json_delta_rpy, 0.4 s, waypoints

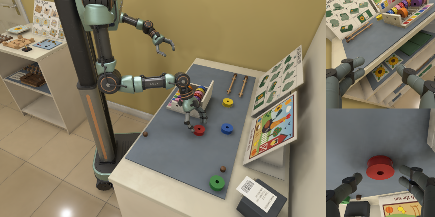R 468 -400 46, 33 -38 -86, 75 66 0, 65, tips 0 -42 145, 12 40 146, -12 40 147. L 386 239 121, 57 -67 -47, -81 -40 -43, 56, tips 0 37 146, 12 -36 147, -12 -36 147. Base. Camera 246 -1112 782, 6 75 -66, 100 -8 0

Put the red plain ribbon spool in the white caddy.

{"right": {"position": {"x": -0.4, "y": 0.6, "z": -21.1}, "rotation": {"roll": 0.0, "pitch": 0.0, "yaw": 0.3}, "grip": 0.38, "thumb": {"thumb_x": 0.0, "thumb_y": 12.1, "thumb_z": 0.0}, "index": {"index_x": 0.0, "index_y": -11.7, "index_z": 0.0}, "middle": {"middle_x": 0.0, "middle_y": -11.6, "middle_z": 0.0}}, "left": {"thumb": {"thumb_x": 0.0, "thumb_y": -0.1, "thumb_z": 0.0}, "index": {"index_x": 0.0, "index_y": 0.1, "index_z": 0.1}, "middle": {"middle_x": 0.0, "middle_y": 0.4, "middle_z": 0.0}}}
